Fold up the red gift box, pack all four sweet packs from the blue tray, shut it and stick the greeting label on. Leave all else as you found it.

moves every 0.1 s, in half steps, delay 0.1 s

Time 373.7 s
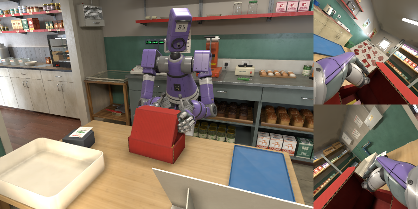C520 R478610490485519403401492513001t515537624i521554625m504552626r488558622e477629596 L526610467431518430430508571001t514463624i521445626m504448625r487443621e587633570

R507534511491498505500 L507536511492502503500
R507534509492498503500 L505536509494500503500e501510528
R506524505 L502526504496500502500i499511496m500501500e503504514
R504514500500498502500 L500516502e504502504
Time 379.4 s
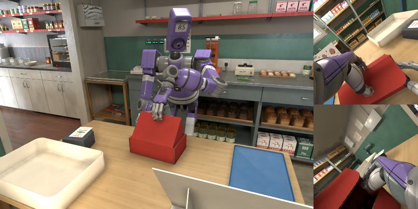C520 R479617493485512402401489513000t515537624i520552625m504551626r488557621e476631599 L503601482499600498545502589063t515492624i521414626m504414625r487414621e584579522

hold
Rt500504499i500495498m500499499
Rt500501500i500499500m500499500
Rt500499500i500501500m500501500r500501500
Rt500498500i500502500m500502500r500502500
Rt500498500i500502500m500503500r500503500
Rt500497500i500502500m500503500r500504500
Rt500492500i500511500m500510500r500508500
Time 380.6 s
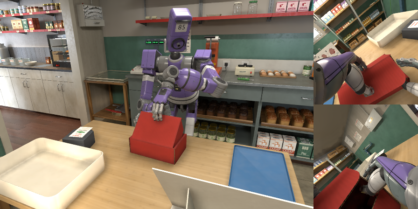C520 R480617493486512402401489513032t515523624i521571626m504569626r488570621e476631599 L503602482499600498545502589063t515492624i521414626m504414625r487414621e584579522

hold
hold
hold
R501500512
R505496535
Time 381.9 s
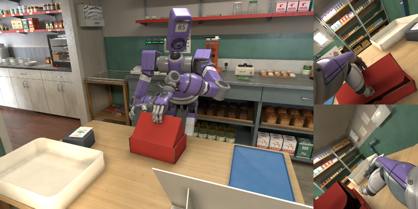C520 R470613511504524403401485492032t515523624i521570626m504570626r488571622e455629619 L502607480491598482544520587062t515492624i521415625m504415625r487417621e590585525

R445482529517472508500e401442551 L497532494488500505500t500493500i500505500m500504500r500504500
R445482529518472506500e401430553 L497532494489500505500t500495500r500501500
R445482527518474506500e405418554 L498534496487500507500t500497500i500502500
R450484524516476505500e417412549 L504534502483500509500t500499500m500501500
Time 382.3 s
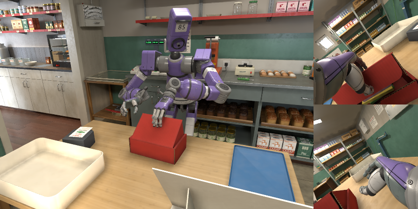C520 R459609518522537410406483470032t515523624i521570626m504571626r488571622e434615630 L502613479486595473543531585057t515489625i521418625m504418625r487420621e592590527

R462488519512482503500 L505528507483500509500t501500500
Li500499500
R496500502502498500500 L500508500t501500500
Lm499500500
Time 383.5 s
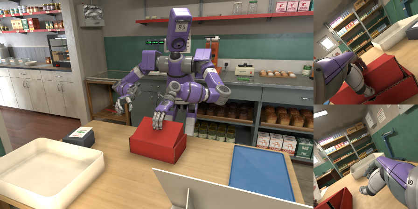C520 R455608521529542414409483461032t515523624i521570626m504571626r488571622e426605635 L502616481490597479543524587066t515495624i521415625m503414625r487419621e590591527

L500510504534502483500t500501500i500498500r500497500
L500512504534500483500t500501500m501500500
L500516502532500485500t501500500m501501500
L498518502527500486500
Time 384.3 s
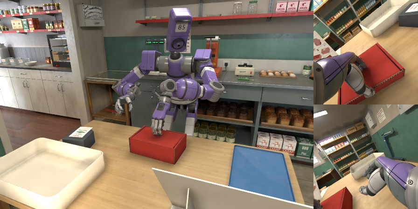C520 R455608521529542414409483461032t515523624i521570626m504571626r488571622e426605635 L502620483504599510544489589067t516495624i520411625m504414625r487416621e581585524

Li501503500
Li501503501
R496500500500500504500 L502508502t500497500i501505501m500503501r500503500
R476504502498498518500 L502494502t500495500i501507501m500505501r500505500
R449508503499496536500 L502478500t499495500i501505500r500505500
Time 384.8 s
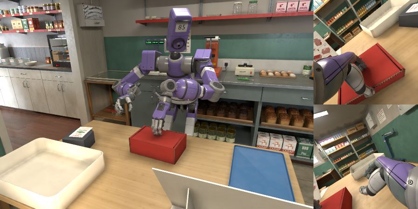C520 R452608521527543414411477461032t515523624i521570626m504571626r488571622e426604637 L502620483505599511544489589062t516492624i521414626m504416625r487419621e581585524

R435508506498494546500 L500460498500502498500t499495500i500504500m500505500r500505500
R429510508497494552500e479454532 L500452496500504500500t500495500i500505500m500505500r500505500
R427512507497494552500 L510456483500514502500t500496500m500505500r500505500
R427512507497494552500 L519460466498524502500t500496500i500505500m500505500r500505500
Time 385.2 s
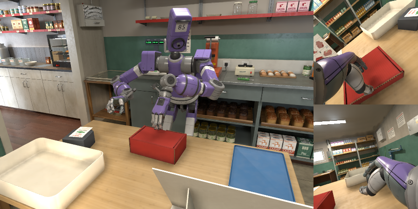C520 R437611522514549414427446458032t515523624i521570626m504571626r488571622e421595643 L503611482505599510549489587050t515486624i521421626m504422625r487425621e581581523

R427512507497494552500 L526474456496532504500t500496500i500505500m500505500r500505500
R427512505497494552500 L528482452495536506500t500496500i500506500m500505500r500505500
R427512505497494554500e497490512 L531488451495536506500t500496500i500506500m500505500r500505500
R427514507497494554500e499494508 L529488450496536504500t500496500i500506500m500505500r500505500
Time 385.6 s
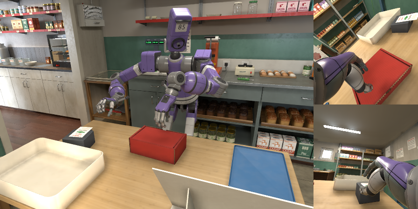C520 R421613524498550413456422456032t515523624i521570626m504571626r488571622e420592647 L509607472504600506569493572039t515482624i521428626m504428625r487431621e586578522

R427516505497494552500e502502500 L529490450496538504500t500495500i500506500m500505500r500505500
R428520499497494550500e503510490 L529488450495538506500t500495500i500506500m500505500r500505500
R443534483497496538500e505526470 L529490450495538506500t500495500i500506500m500506500r500505500
R461544466498498524500e508536455 L528490452496538504500t500495500i500506500m500506500r500505500
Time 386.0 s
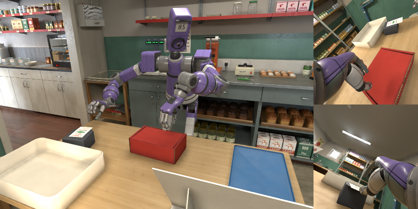C520 R405618523485545412487411457032t515523624i521570626m504571626r488571622e421594645 L515604461502600503587497550026t515476624i521435626m504435626r487438621e585575522

R478546458499498512500e513540449 L526490454496534504500t500495500i500506500m500506500r500505500
R490540461e510526453 L522490462496528504500t500495500i500506500m500506500r500505500
R496524478e505512470 L512496479498516502500t500495500i500507500m500506500r500505500
Re501502492 L505498494t500495500i500507500m500506500r500505500
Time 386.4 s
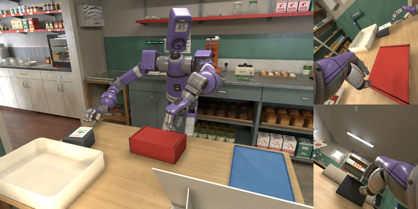C520 R402626515484544411492410457032t515523624i521570626m504571626r488571622e423600635 L519602453499600501595500532012t515470625i521443626m504443626r487444622e578569521

Lt500494500i500507500m500506500r500505500
Lt500494500m500505500
R500500496 Lt500494499
R497500484e496494482 Lt500494500
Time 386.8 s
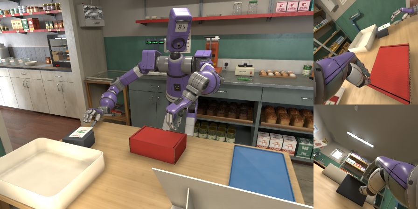C520 R402626515484544412492410457032t515523624i521570626m504571626r488571622e423600635 L519602453500600500595500532000t515463624i521449626m504449626r487449622e578569521

R495502471e491486465 Lt500495500
R491500465e490482457 Lt500495500
R491500463e490480455 Lt500496499i500503499m500501499
R493500465e488470455 Lt500494498i499505498m500502499
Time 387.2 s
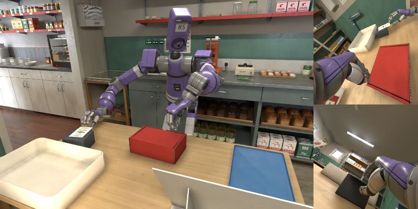C520 R401626508484544411492410457032t515523624i521570626m504571626r488571622e421596626 L519603453500600500595500532000t515459625i521448626m504450626r487449622e578569521

R495500469e485458448 Lt500497499i499503499m500501500
R492498479e488460459 Lt500497499m500501500
R493500493502502500500 Li500503499
R500504500 Lt501498499i500503499m500500499
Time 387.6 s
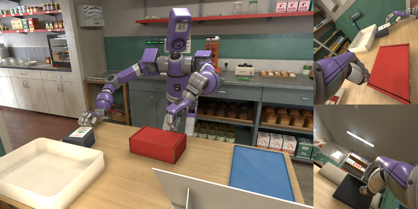C520 R399626504483544412492410457032t515523624i521570626m504571626r488571622e419590619 L519602453500600500595500532000t515459625i521449626m504451625r487449622e578569521

hold
Lt501497499i500503499
Lt501496499
hold
R502500498 Lm500501500
hold
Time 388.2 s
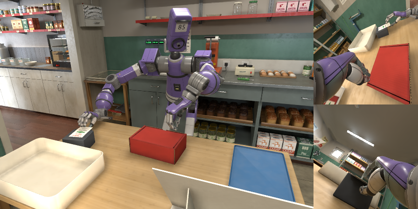C520 R399626504483544412491410457032t515523624i521570626m504571626r488571622e419590619 L519602453500600500595500532000t515459624i521449626m504450625r487449622e578569521

hold
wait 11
Rt500506500i500494500m500494500r500495500
hold
Rt500505500i500494500m500494500r500495500
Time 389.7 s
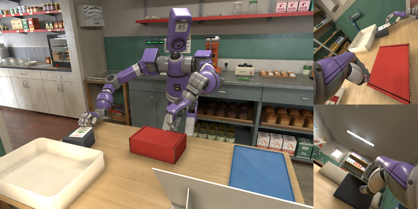C520 R400626503483544412491410457023t515527624i521565626m504566626r488567622e419590619 L519602453500600500595500532000t515459624i521449626m504451625r487449622e578569521

Rt500505500i500494500m500494500r500495500
Rt500504500i500494500m500494500r500495500
Rt500504500i500493500m500494500r500495500
Rt500505500i500493499m500494499r500495500
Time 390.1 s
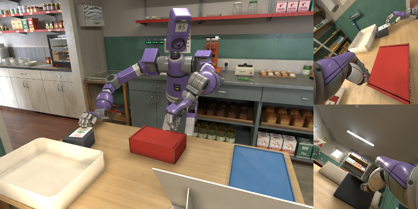C520 R400626503483544412491410457011t515532624i521558626m504559626r488561622e419590619 L519602453500600500595500532000t515459624i521449626m504451625r487449622e578569521

Rt500505500i500493499m500494499r500495500
Rt500505500i500494500m500494500r500495500
Rt500505500i501500500m500495500r500495500
Rt500503500i500501500m500500499r500495500
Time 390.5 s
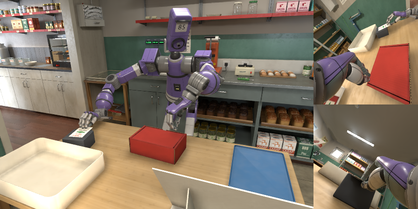C520 R400626504483544412491410457001t515537625i521554627m504553626r488555622e419590619 L519602453500600500595500532000t515459624i521449626m504451625r487449622e578569521

R500502500t501506497i499494497m500498498r500492500
Rt501513495i499491496m500496497
Rt502517493i499489495m500494498r500497499
Rr500496498
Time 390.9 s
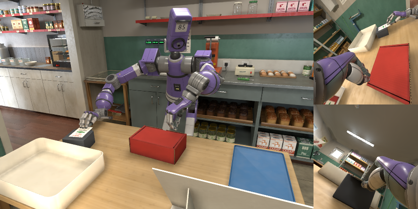C520 R400625503483544412492410457000t515538624i521551626m504552624r488550622e419590619 L520602453500600500595500532000t515459624i521449626m504451625r487449622e578569521

Ri499491496m501497499
hold
hold
hold
hold
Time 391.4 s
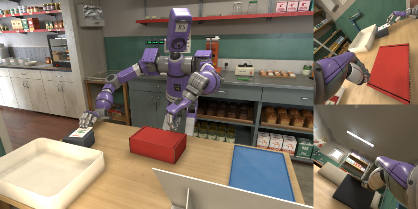C520 R400625503483543412492410457000t515539624i520550625m505551625r487550622e419590619 L519602453500600500595500532000t515459624i521449626m504451625r487449622e578569521

R500502504
R501496510
R502488518
R504478524
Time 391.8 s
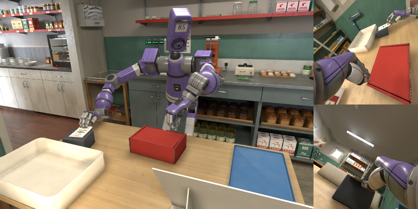C520 R400624504483544412491410457000t515539624i520549625m505551625r487549622e418589620 L519603453500600500595500532000t515459624i521449626m504451625r487449622e578569521

R505468529
R502462520t502516494i500494497r501497499
R503454514
R503444510
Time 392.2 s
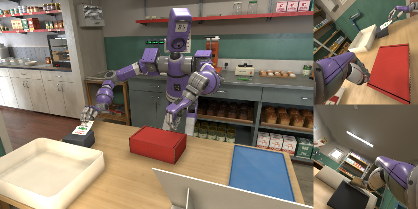C520 R401616509483544412491410457000t514539624i520548625m505552625r488546621e416584627 L519603453500600500595500532000t515459624i521449626m504451625r487449622e578569521

R503430508 L500500500
R508424503
R527428492500502500500
R560448479500504500500
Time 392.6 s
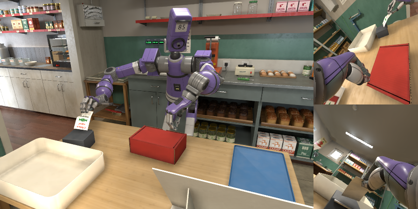C520 R404601509482544412491410457000t514539624i520548625m505552625r488545621e414578632 L519602453500600500595500532000t515459624i521449626m504451625r487449622e578569521

R585470472500506500500e500502476
R599486467498508500500e504514460
R606496465500510502500e509526447
R606500465500510502500e514530439
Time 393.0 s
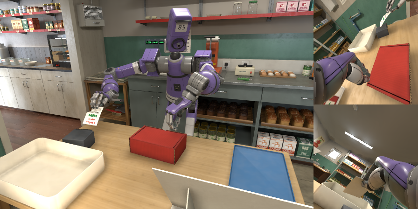C520 R424597503477544413489410458000t514539624i520548625m505552625r488545621e415580624 L519603453500600500595500532000t515459624i521449626m504451625r487449622e578569521

R608498466500508500500
R608498466500508500500
R606500465500510500500
R606502465500510500500e544538414
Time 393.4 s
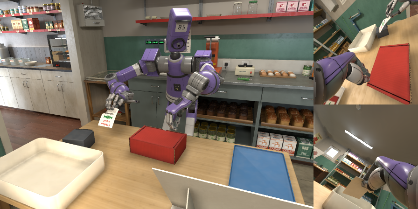C520 R447596495471544415486410459000t514539624i520548625m505552625r488545621e421589608 L519603453500600500595500532000t515459624i521449626m504451625r487449622e578569521

R606502465500508500500t503516494i500495498e552534412
R606502465500508500500e562536415
R606506465500508500500e574536416
R605506467500508500500e579532421
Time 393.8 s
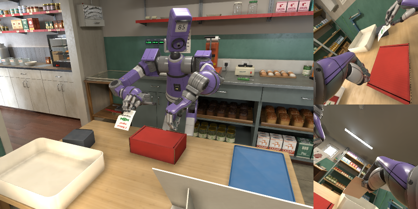C520 R469597488466544417483410460000t515539624i520548625m505552625r488545621e434597590 L519602453500600500595500532000t515459624i521449626m504451625r487449622e578569521

R608506466500510500500e589528422
R606506465500510500500e595522428
R599504469500508500500e594514438
R585504474500506500500e585508453
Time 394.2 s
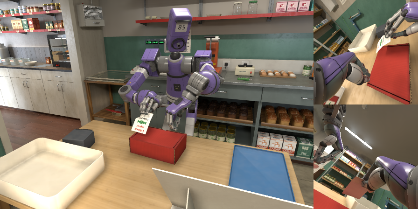C520 R492599481460544420480410461000t515539624i520548625m505552625r488545621e454601574 L519603453500600500595500532000t515459624i521449626m504451625r487449622e578569521

R562502482500504500500
R529502491
hold
hold
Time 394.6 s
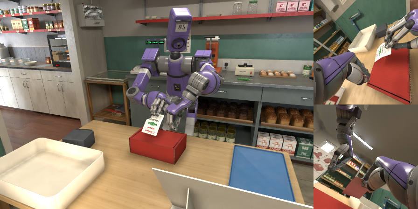C520 R500599478458544420479410461000t515539624i520548625m505552625r488545621e463602570 L519603453500600500595500532000t515459624i521449626m504451625r487449622e578569521

hold
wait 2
R498500500
hold
Rt504517494i500496498
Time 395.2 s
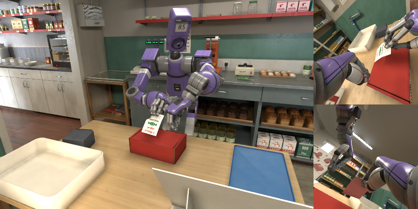C520 R500599478459544420479410461000t515539624i520548625m505552625r488545621e462602571 L519603453500600500595500532000t515459624i521449626m504451625r487449622e578569521

hold
hold
hold
hold
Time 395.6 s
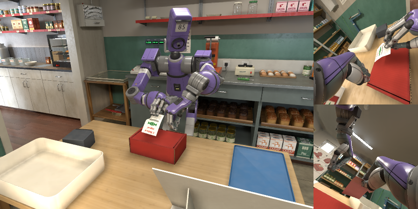C520 R500599478459544420479410461000t515539624i521549625m505552625r488545621e462602571 L519603453500600500595500532000t515459624i521449626m504451625r487449622e578569521

hold
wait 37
Rt505517493i500496498m499496498
hold
hold
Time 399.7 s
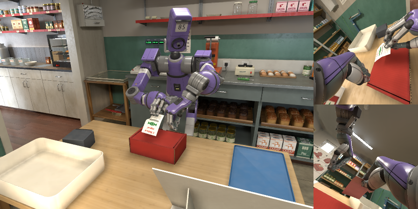C520 R500599478459544420479410461000t516540624i521549625m504552625r488545621e462602571 L519603453500600500595500532000t515459624i521449626m504451625r487449622e578569521

hold
Rm501497499
hold
hold
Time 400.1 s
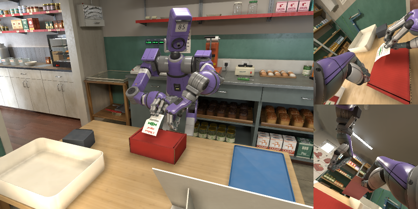C520 R500599478459544420479410461000t516540624i521549625m504552625r488545621e462602571 L519603453500600500595500532000t515459624i521449626m504451625r487449622e578569521

hold
Rt503516494m500496498
hold
hold
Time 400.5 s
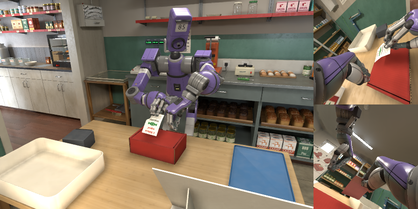C520 R500599478459544420479410461000t516540624i521549625m504552625r488545621e462602571 L519603453500600500595500532000t515459624i521449626m504451625r487449622e578569521

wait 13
Rt502516494
hold
hold
hold
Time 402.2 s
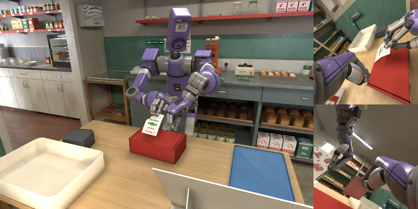C520 R500599478459544420479410461000t516540624i521549625m504552625r488545621e462602571 L519603453500600500595500532000t515459624i521449626m504451625r487449622e578569521

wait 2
R498502502
R498518502 L493502505
R496534502 L485504509502500500500
R496542504 L481508514
R497540506 L476508518504500502500
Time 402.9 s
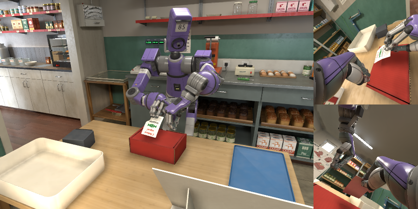C520 R499604479459544420479410461000t516540624i521549625m504552625r488545621e462605572 L517603455500600501595500532000t515459624i521449626m504451625r487449622e577570521

R501534508500502500500e504510504 L472508520504500502500
R505530511 L466508521506500503500
R505528511 L466512523506502501500
R505526511 L466512523504502500500
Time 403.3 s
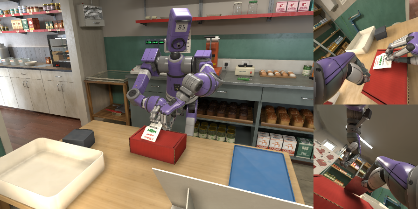C520 R499611481458544421479410461000t516540624i521549625m504552625r488545621e464607574 L511605459498600504595500532000t515459624i521449626m504451625r487449622e575572521

R505524509 L470510521504500502500
R505522509 L474508518504500502500
R503522508 L478506516504500500500
R503520506 L481508514
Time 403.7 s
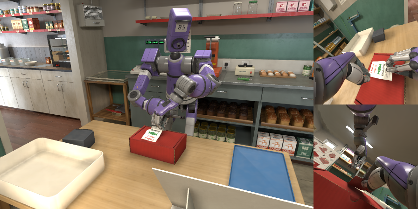C520 R500616483458544421479410461000t516540624i521549625m504552625r488545621e465610575 L505607463497600507595500531000t515459624i521449626m504451625r487449622e573574522

R502514504 L468520517502500500500
L458532520
L454544524e483518507
Rt501516493i499496498m501495497 L460550520
